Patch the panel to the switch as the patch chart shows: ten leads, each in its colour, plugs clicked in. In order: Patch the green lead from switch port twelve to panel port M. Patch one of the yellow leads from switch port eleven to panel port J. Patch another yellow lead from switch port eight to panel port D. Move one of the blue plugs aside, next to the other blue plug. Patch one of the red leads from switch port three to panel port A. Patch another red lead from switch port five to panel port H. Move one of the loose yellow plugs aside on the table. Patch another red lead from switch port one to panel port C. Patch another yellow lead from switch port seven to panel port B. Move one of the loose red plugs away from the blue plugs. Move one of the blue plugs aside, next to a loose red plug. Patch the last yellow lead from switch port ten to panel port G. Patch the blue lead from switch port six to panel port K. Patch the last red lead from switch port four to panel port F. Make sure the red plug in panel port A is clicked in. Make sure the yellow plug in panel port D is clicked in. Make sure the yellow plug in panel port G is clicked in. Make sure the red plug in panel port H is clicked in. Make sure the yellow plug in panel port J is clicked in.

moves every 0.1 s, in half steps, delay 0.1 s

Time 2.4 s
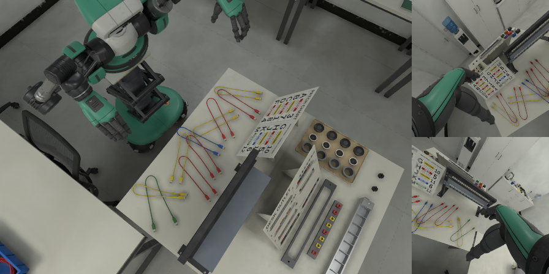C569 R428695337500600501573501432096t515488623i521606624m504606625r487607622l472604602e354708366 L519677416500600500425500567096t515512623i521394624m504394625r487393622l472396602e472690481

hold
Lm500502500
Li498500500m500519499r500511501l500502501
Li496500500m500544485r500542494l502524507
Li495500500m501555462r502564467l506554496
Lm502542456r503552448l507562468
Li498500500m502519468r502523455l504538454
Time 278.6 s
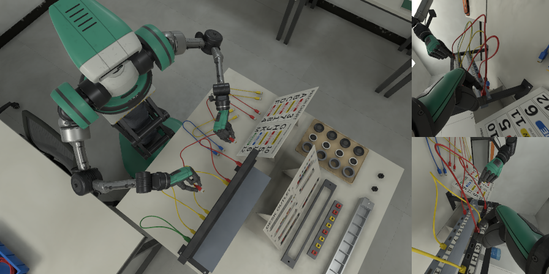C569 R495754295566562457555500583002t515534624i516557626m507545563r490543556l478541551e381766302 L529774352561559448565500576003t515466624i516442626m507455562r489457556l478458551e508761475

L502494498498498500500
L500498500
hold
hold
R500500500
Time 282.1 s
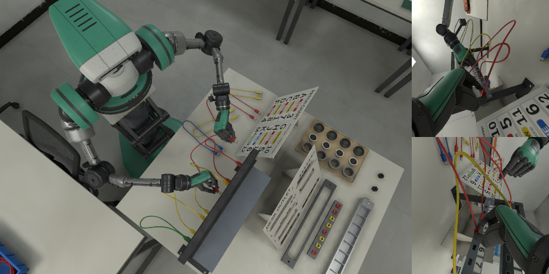C569 R511782298566559454559497581002t515534624i516557626m507545563r490543556l478541551e388777312 L530773352562559448564501577003t515466624i516442626m507455562r489457556l478458551e508762475

R509496493500496502500
R511498492500496502500
R511498492
R510500491
R509498495
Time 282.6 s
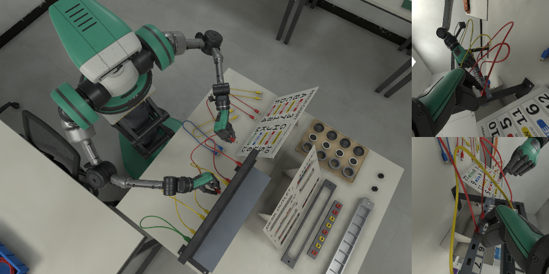C569 R513782297567560456556498583002t515534624i516557626m507545563r490543556l478541551e391775312 L530773352562559448564501577003t515466624i516442626m507455562r489457556l478458551e508762475

R507498495
L500500498502500500500
hold
hold
hold
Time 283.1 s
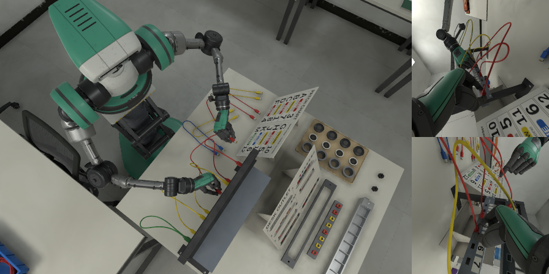C569 R514781296567560456556498583002t516534624i516557626m507545563r490543556l478541551e392775312 L529773352562559449564500577003t515466624i516442626m507455562r489457556l478458551e508762474

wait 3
R507502493t502528488i505472486 L500500500
R510504487t503534483i507466481
R513504484t504535483i507465480
R511504484
R513504480
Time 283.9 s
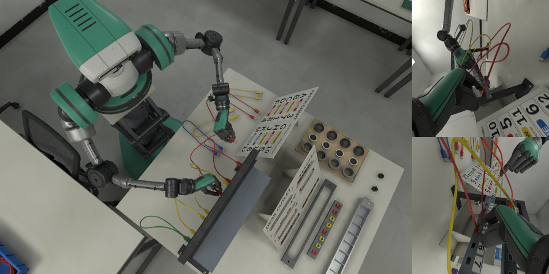C569 R515782295567560457556498583001t516535624i516557626m507545563r490543556l478541551e393774312 L529773352562559449564500577003t515466624i516442626m507455562r489457556l478458551e508762474

R516504476500502500500
R518506475
R516506476
hold
hold
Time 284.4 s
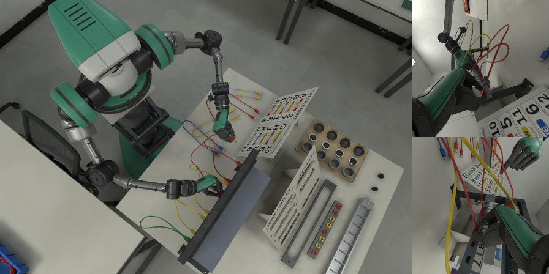C569 R516781294567561457555498583000t517536624i516558626m507545563r490543556l478541551e395773312 L529773352562559448564500577003t515466624i516442626m507455562r489457556l478458551e508762474

hold
hold
R514508478
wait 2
R509506485
R506502491
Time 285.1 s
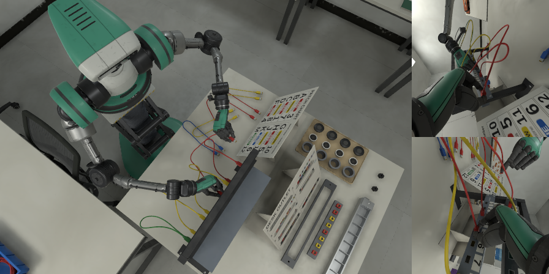C569 R516781294567561457555498583000t518536624i516558626m507545563r490543556l478541551e396773312 L529773352562559448564500577003t515466624i516442626m507455562r489457556l478458551e508762474

R503502494t501525489i505473487m500500502r500500502l500500501
R502500498t498508497i501492496m500500504r500499504l501498505
R502500498t497495500i499505499m500498508r500499506
Rt497493501i499507500m499499509r500499504l501498507
Rt498493501i499507500
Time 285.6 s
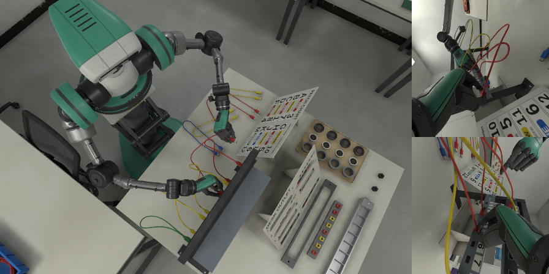C569 R516781294567560456556498583002t517534624i516559625m507544567r490542560l479540555e395774312 L529773351562559449564500577003t515466624i516442626m507455562r489457556l478458551e508762474

Rm500500502r500500502l500500503
R494500501i500501500m500500502
R489498506m500500501r500500502
R480496513497500495500r500500502
R475492516493500491500t500501500
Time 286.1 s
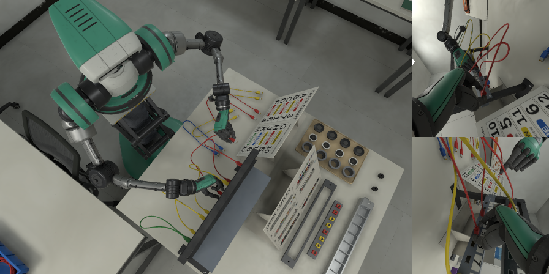C569 R515781295567560456556498583012t515528625i515565625m506543574r490541564l479539559e394774312 L529773351562559449564500577003t515466624i516442626m507455562r489457556l478458551e508762474

R477492516489500482500r500499502
R482488511484500475500
R485490508481500470500
R484488501479500470500
R477490490484500477500e460520512 L500498500
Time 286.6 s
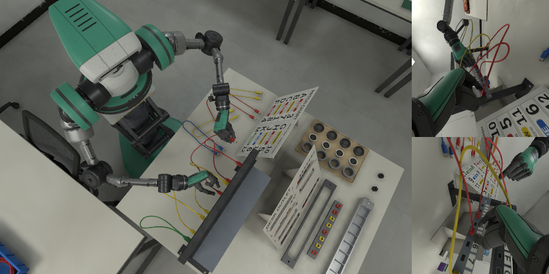C569 R511778298575544450556498583011t515529625i515565625m506543574r490540566l479539559e384780313 L529773351562559449564500577003t515466624i516442626m507455562r489457556l478458551e508762474

R469488477488500484500 L498492502
R463484464495500493500 L491478503498502498500
R462476459502500502500 L483460503497504495500
R469454468510500516500 L474442500497506495500
R477432482516500525500t500497500i500503500 L463432492497508495500
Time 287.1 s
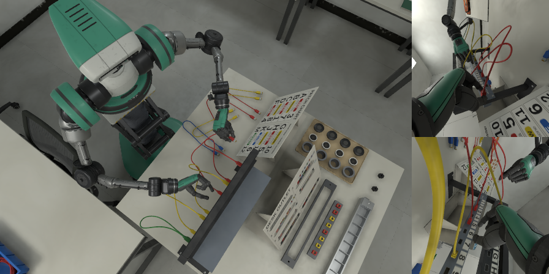C569 R503774292579531447556498583011t515529625i515565625m506543574r490540566l479539559e375781313 L528769352562558447565500576003t515466624i516442626m507455562r489457556l478458551e508760475

R483416491519500530500 L456438472495508495500
R483416493521500530500t500497500 L453456452495506495500
R478426484518500527500 L450480425496504497500
R470440473514500523500 L448494408
R458458459510498514500 L448500396498500500500t500491498i502510497
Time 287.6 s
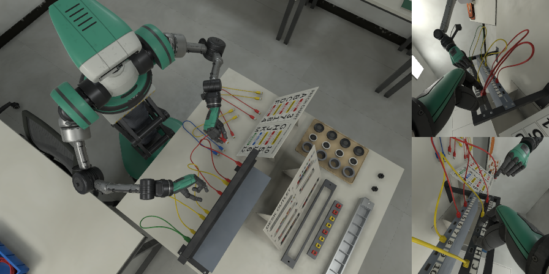C569 R498757288569555454556498583015t515526625i515568625m506544574r490540566l479539559e381768304 L517757343561553442569500573003t515466624i516442626m507455562r489457556l478458551e511764462

R450470447505498507500 L453496395498496498500t500489497i502512496
R445480438501498504500 L455494391498494500500t501487496i502514495
R443482438 L459490390498492500500t501485495i502515494
R445488440500498502500 L459492390500490502500t502484494i503517493
R447492443 L459494390502490502500t502482494i503519493
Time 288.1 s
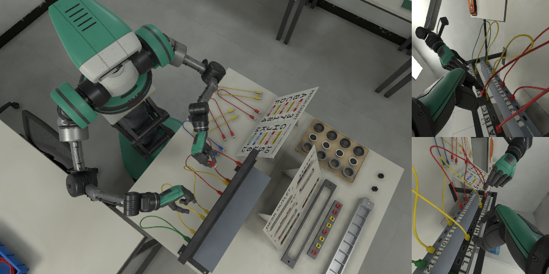C569 R485750276566562457555499583016t515525625i515568625m506544574r490540566l479539559e377761300 L506756316564553444566500575002t515466624i516442626m507455562r489457556l478458551e510769431

R449494443498498500500 L457500392503490505500
R450498445 L455504393503490507500t503482494e460474398
R452500447498498500500 L461510402503490509500e467464416
R454502448 L476514413501492508500
R454502450498498498500 L497516433498496510500
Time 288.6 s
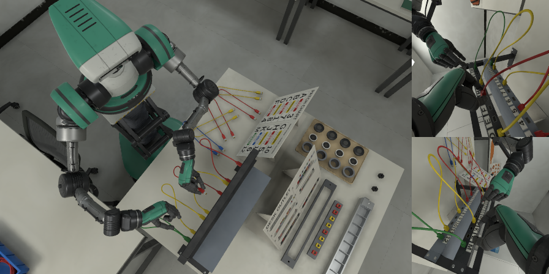C569 R472749262567562458554499584016t515525625i515568625m506544574r490540566l479539559e371759299 L495756290566557451559500580002t515466624i516443626m507455562r489457556l478458551e501763404

R454504450498498498500 L512518449496500510500
R452506449498496498500 L521514469494500509500
R454508450 L521510483
R457508454498498498500 L513506494497500504500t503485495i503515494r500499500
R462508461 L507502497t502490497i502510496
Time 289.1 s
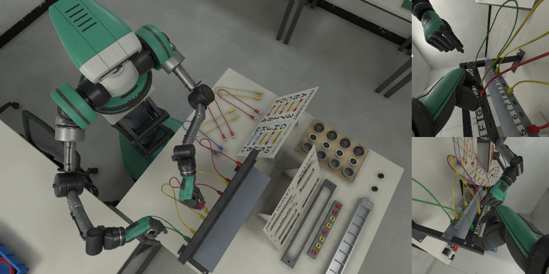C569 R460750249569560459552499586016t515525625i515568625m506544574r490540566l479539559e366758298 L496759278563561452558505582002t515466624i516443626m507455562r489457556l478458551e496760397

R472506471498498500500 L502500500t502492498i502508497
R483502481 Li501508497
R493500493
hold
hold
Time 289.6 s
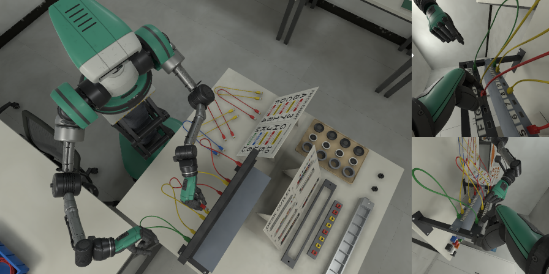C569 R454751242570559460550500586016t515525625i515568625m506544574r490540566l479539559e365756298 L497760278563561451558506581003t515467624i516442626m507455562r490457556l478458551e496760397

hold
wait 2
L500498498502500500500
L503498496504498503500
L503496494508496503500
L505496493512496504500
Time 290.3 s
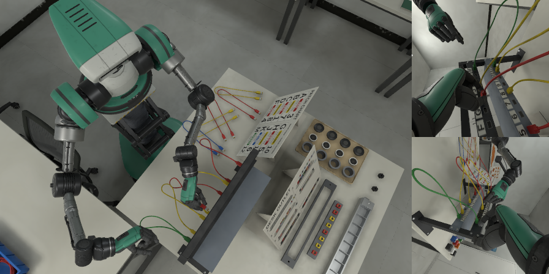C569 R454751242570559459551500586016t515525625i515568625m506544574r490540566l479539559e365756298 L497760278563562452557505582003t515467624i516442626m507455562r490457556l478458551e496760396

L506496491510496504500
L510498491506498501500
L509498493504498501500
L509498495
L507498495
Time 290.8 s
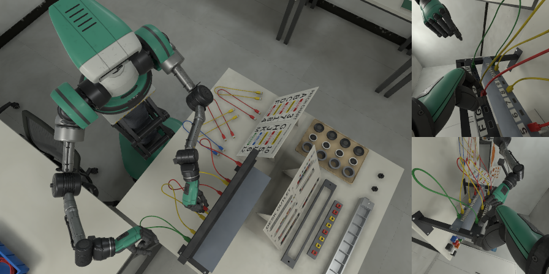C569 R454751242570559459551500586016t515525625i515568625m506544574r490540566l479539559e365756298 L499760276563566458555501584003t515467624i516442626m507455562r490457556l478458551e494755393

L507500497t500490497i501509497
Lt501488496i502511496
Lt500486496i502512496
Lt500485495i502514495
Lt501483494i503516494
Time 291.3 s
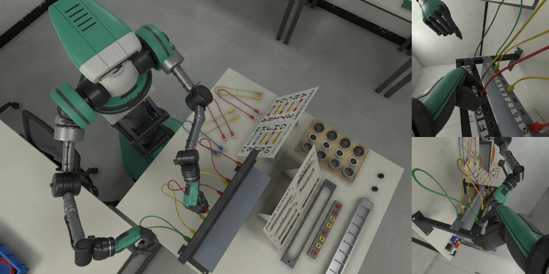C569 R454751242570559459551500586016t515525625i515568625m506544574r490540566l479539559e365756298 L500759275563566459555501584002t516466624i516442625m507455562r490457556l478458551e494755392

Lt501482493i503518493
hold
L504500499
hold
hold
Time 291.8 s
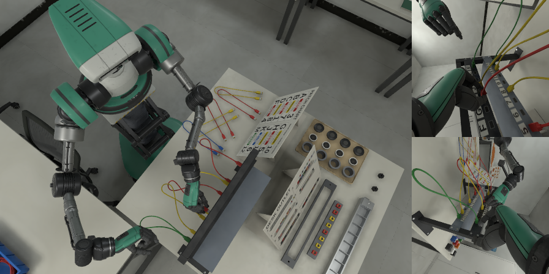C569 R454751242570559459551500586016t515525625i515568625m506544574r490540566l479539559e365756298 L500759275563566459555501584002t516465624i516442626m507455562r490457556l478458551e494755392

hold
hold
L506502501t501479492i504522491
L508502503t503469485i507532483m500500501
L514502502t503467484i507534481
L519502497t503466484
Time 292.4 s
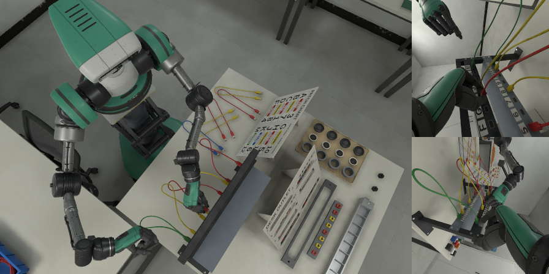C569 R454751242570559459551500586016t515525625i515568625m506544574r490540566l479539559e365756298 L500760275562566458555501584001t516465623i516443626m507455563r490457556l478458551e494755392

L523502496t503467484m500499500
L525504494
L530504493
L534506491
R505502497 L538508492t503467484i507535480
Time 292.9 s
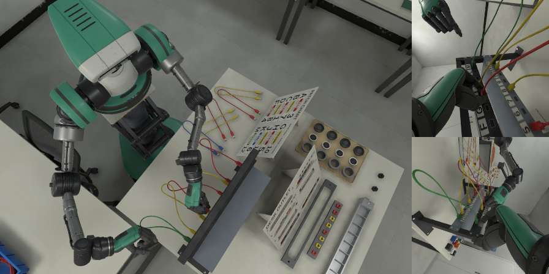C569 R453751243570559459551500586016t515525625i515568625m506544574r490540566l479539559e365756298 L501759275562566458556501583001t517464623i516443626m507455563r490457556l478458551e494754392

L542508491
L536506494
hold
hold
hold
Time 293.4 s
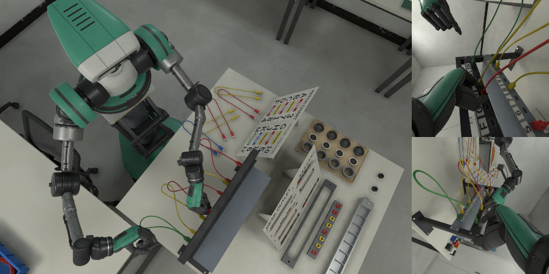C569 R453750243570559459551500586016t515525625i515568625m506544574r490540566l479539559e365756298 L502759274561567458556501583001t518465624i517443625m507455563r490457556l478458551e494753392

hold
L536508494498496498500
hold
hold
L525504496
L512502498t501474489i504527487
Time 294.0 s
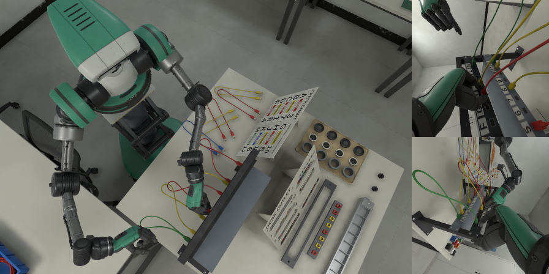C569 R453750243570559459551500586016t515525625i515568625m506544574r490540566l479539559e365756298 L502759274561566457556501583001t518465624i517443625m507455563r490457556l478458551e494754392

L507500497t500491497i501510497
L502500498t500501500i500499500
L502500500t500501500i500499500
Lt500501500i500498500
Lt500502500i500498500
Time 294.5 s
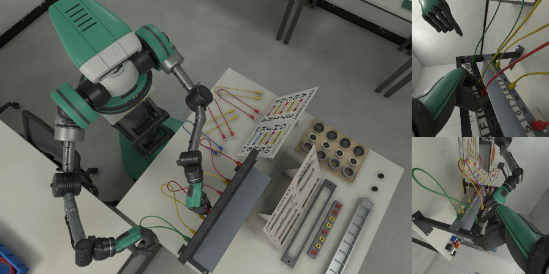C569 R454751242570559459550500586016t515525625i515568625m506544574r490540566l479539559e366756297 L502759274562566458555501584004t518467624i517441626m507454563r490457556l478458551e494754392

R500500502 L502500500t499504500i499494500m500501502r500501501l500501501
R502502511 L495494503t498505500i498493499m500501505r500500503
R505506521 L489488508t498502500m500501504r500502505l501502505
R509512542500498500500 L478476521t498504500i498491499m500503505r500501503l501501504
R512518563500496498500 L474468534502500502500i499495500m499502504r501503504
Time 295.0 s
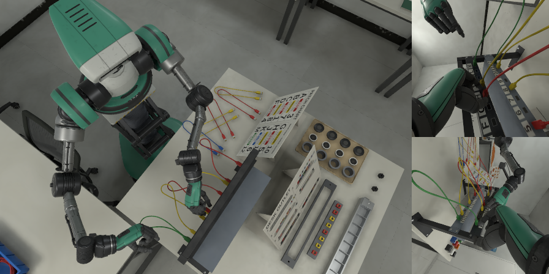C569 R455752245570559459551500586016t515525625i515568625m506544574r490540566l479539559e364757298 L501758275563566458555501584011t516472624i515435625m507456567r490458560l478460554e494754392

R517522584500496498500e463530518 L481468554m499501504r500502504l501502503
R519524594500496498500 L497478568503500505500i501501501l501502503
R520526601500494500500 L514486589505498505500m500500502r500500502e543514556
R520526601500494498500 L523488603507498507500i500502500m500500502r500500502e553508572
R518526602498494498500 L528492614507498509500m500499502l500499501
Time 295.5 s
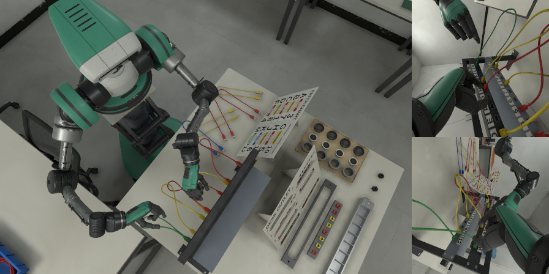C569 R459758267572558462547500588016t515525625i515568625m506544574r490540566l479539559e356765303 L499752291561568460554501584015t515474624i515431626m506458572r490460564l479462558e500757399

R513524604498494498500 L529494616507500509500r500499501
R507522603499494496500 L531498617507500507500m500499501r500499501
R505522602499494496500 L534504613507500505500m500499501l500500501
R503522602499494496500 L538514612
R504520600499494496500 L541520610502502500500
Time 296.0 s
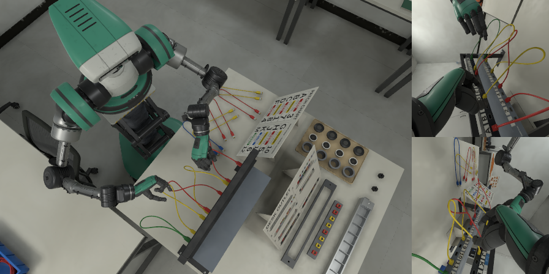C569 R463764293575556464544500590016t515525625i515568625m506544574r490540566l479539559e348771309 L507752320557573463555501584016t515474624i515431625m506457574r490460566l479461559e511761421

R504518586 L545526611500502498500
R503514569499496496500 L543526606500502498500
R501510543 L541526598502502498500
R500506524 L535522585502502498500
L524516561500502498500
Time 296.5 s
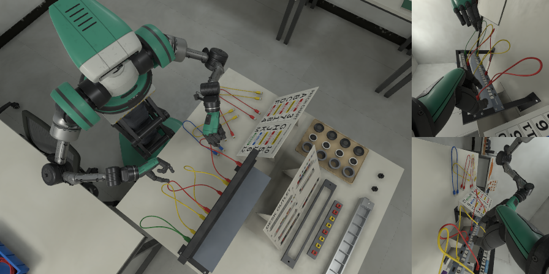C569 R463767310577553465541500591016t515525625i515568625m506544574r490540566l479539559e344774313 L517758345557573461556500583016t515474624i515431625m506456574r490460566l479461560e514764451

L516510537
L507506517
hold
hold
hold
B500502500
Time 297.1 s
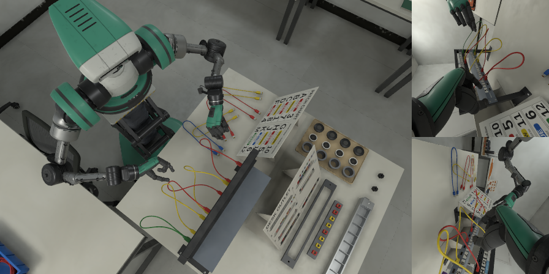C569 R464767311578553466541499591016t515525625i515568625m506544574r490540566l479539559e344775314 L520760352557572461557500582016t515474624i515431625m506456574r490460566l479461560e512762463

B499509500
B497519500
B494529500
B493538500
L503498507 B492545500
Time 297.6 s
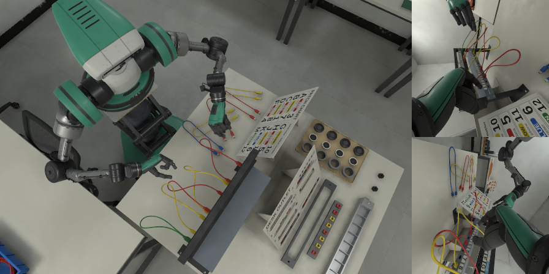C569 R467768315578553466541499591016t515525625i515568625m506544574r490540566l479539559e348775319 L524760357557572461557499582016t515474624i515431625m506456574r490460566l479461560e516762468

B491551500
B490555500
B490557499
B490557499
B490554500
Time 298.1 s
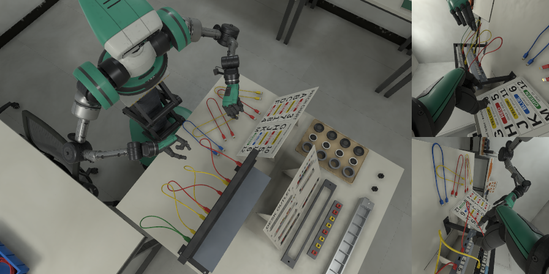C569 R482767337578553466541499591016t515525625i515568625m506544574r490540566l479539559e362775340 L539759379557572461557500582016t515474624i515431625m506456574r490460566l479461560e531762489

B491550500
B493544500
B494537500
B495527500
B497517500
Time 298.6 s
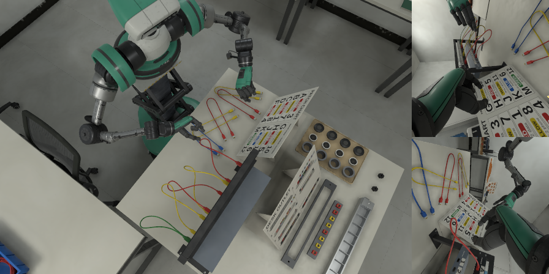C569 R496767357577553465541500591016t515525625i515568625m506544574r490540566l479539559e376774360 L553759399557572461557500582016t515474624i515431625m506456574r490460566l479461560e544762509

hold
hold
hold
hold
hold
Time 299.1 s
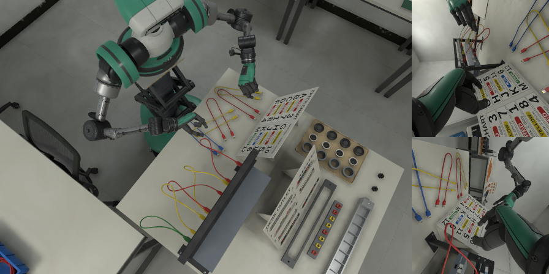C569 R498768360578553466541499591016t515525625i515568625m506544574r490540566l479539559e378774363 L555759401557572461557500582016t515474624i515431625m506456574r490460566l479461560e547762512

hold
hold
hold
R506508503 L506508503
R513516510 L514520511498502498500
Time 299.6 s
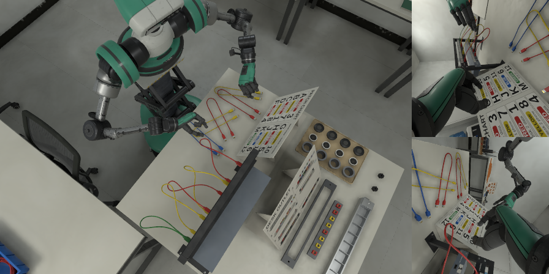C569 R498767360578553466541499591016t515525625i515568625m506544574r490540566l479539559e378775363 L555759402557572461557500582016t515474624i515431625m506456574r490460566l479461560e547762512

R527534521500502500500 L529540519497504495500
R538548529500504500500 L540560527495504493500
R547564532500506500500 L549580532495502493500
R551570533500508500500 L551592535493500491500
R552574529502508502500 L545602534492498489500
